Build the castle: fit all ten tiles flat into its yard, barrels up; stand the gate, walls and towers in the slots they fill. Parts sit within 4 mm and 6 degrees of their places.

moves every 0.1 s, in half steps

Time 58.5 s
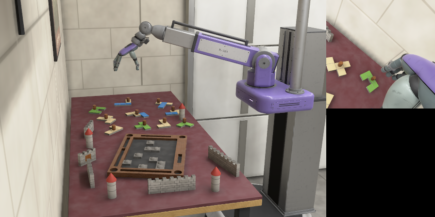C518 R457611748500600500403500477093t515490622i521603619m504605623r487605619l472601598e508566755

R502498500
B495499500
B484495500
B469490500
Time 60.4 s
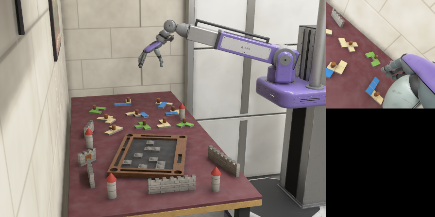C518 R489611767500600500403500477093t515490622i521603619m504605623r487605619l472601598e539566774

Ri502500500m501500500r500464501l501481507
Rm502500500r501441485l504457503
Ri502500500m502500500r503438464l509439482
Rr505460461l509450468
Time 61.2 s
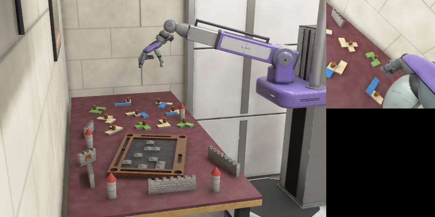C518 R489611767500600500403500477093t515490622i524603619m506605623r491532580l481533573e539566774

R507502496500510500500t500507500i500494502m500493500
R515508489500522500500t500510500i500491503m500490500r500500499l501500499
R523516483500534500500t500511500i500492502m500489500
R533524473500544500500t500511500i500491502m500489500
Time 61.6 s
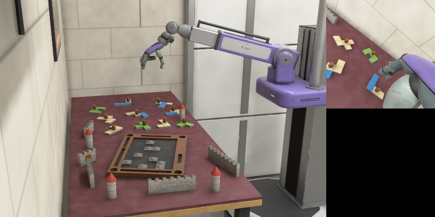C518 R491613765500600500400500491080t515500622i524595622m506595623r491531578l481532571e543568769

R543534465500552500500t500512500i500491501m500489500
R551544457502558500500t500510500i500490501m500488500
R559552452502562500500t500508500i500489500m500488500
R559558452500562500500t500506500i500489500m500488500
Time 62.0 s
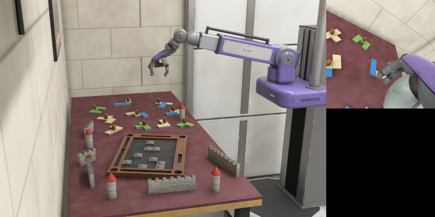C518 R501621757500600500405500530055t515512622i524583623m506581623r491531578l481532571e553576753

R559562452500560500500t500505500i500489500m500489500
R556570454500560500500t500505500m500495500
R554578455500562498500t500506500i500495500m500496500
R546580464500558498500t500507500i500496500
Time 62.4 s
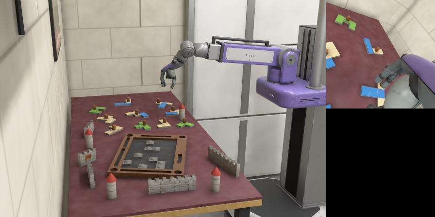C518 R512635747499600500426500567038t515519622i524573623m506572623r491531578l481532571e560588737

R538580470500552498500t500497500i500499500
R525570481500538498500t500508498i499492499m500494498r500500498l501500498
R512558491500522498500t500502500i500499500m500499500r500500499l501500500
R505536497t500503500m500499500
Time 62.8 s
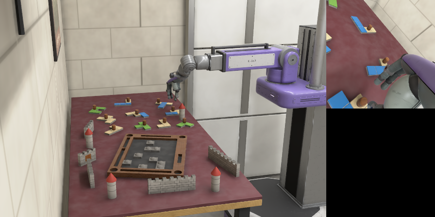C518 R518650743500600500448499585028t515524621i523567623m506567622r491531577l482532570e560600728

R502516499t501512497i499495499m500496499r500499498l501500499
R502502500t500502500i500501500m500502500r500500501l500500501
hold
Rr500500501
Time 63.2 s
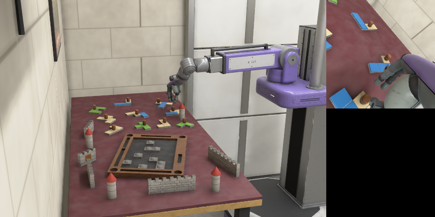C518 R518652743500600500448500585025t515528621i523568623m506568622r491531578l481532570e560601728

hold
hold
R501498502t500499500
hold
R501498502
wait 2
R503516497
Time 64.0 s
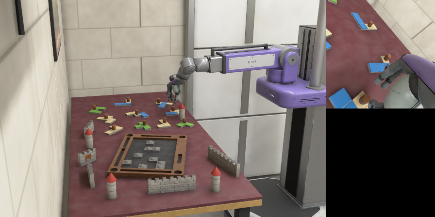C518 R518652743500600500448500585029t515526622i524569623m506570622r491531578l481532571e560601728

R504534493
R504542493
R502536499t500501500m500499500
R502526500t500505500i500496500m500496500
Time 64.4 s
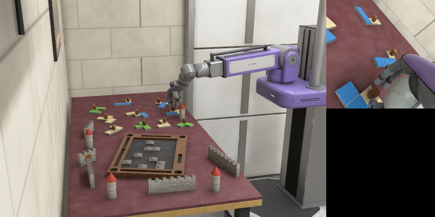C518 R518660741500600500448500585028t515526622i524569623m506569623r491531578l481532571e560607727

R501516502
R502510500i500496500m500496500
Rt500504500i500496500m500496500
R500500500t500504500i500496500m500496500
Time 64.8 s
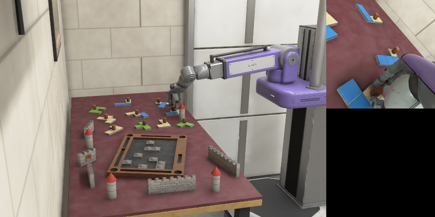C518 R519662741500600500448500585018t515531622i524564623m506564623r491531578l481532571e560609727

R500498502i500496499m500496500
Rt500504500i500495499m500496500
Rt500499500m500496500
Ri500503500m500496500
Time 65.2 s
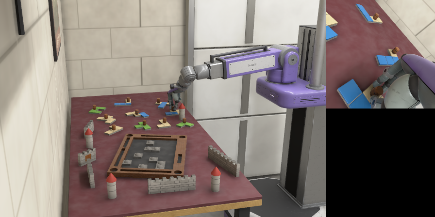C518 R518662741500600500448500585012t515532622i524561622m506559623r491531578l481532571e560609727

Rm500496501
Rm500496500
Rt500506499i500499500m500499499r500500499l501500500
Rt501512497i499496500m500497498r500499496l502500497
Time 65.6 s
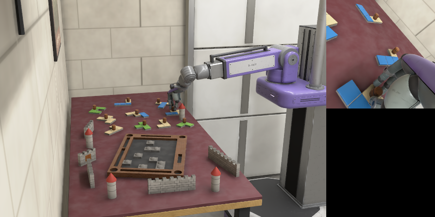C518 R518662741500600500448500585013t515533622i524563622m506558623r491531578l482532571e560609727

Rl502499496
Ri499496499m500494497r500499496
Rt500509497i499494499m500493497r500499496l502499496
Rt500511495i499493498m500492496r500499496l502499496
Rt500513495m499492496r500499496
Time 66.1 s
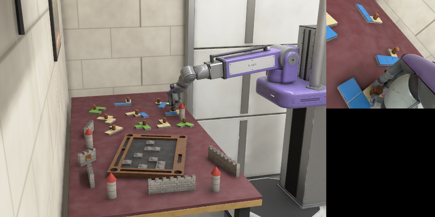C518 R518662741500600500448500585009t516535622i523562623m507558623r492530573l483531565e560609727

Rr500499496l501499496
R501488502r500499496
R500476500m500493497r500499496l500500497
R500456498r500499496
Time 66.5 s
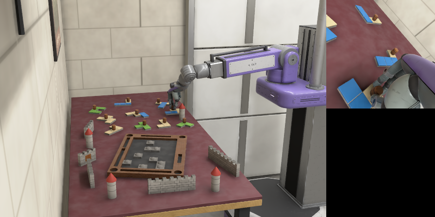C518 R518660741500600500448500585009t515535621i523561622m506557622r492528569l484530560e560608727

R500438492500498500500
R498418475500490500500r500500496l501501498
R494410455500478500500t501514495
R489414434500470500500t501516493i499493498m499492496
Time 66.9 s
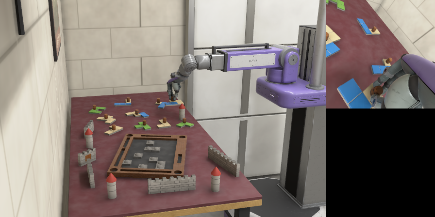C518 R518645736500600500442500581009t515535622i523561622m506557622r492528566l483530558e561596724

R487426417500466500500t501518493i499492498m499491496r500500497l500501499
R484442404500466500500t502518492i499491498m499490495
R484456395498466500500i498490498m500491496r500501498
R483468391498466500500t501517493i498488497
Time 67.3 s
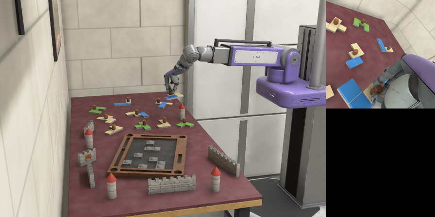C518 R515634720500600501426499568007t515537621i524562623m505555622r492528564l483531556e561585712

R483476389498466501500
R484486387498468501500
R483492389498468501500
R482498387498468500500
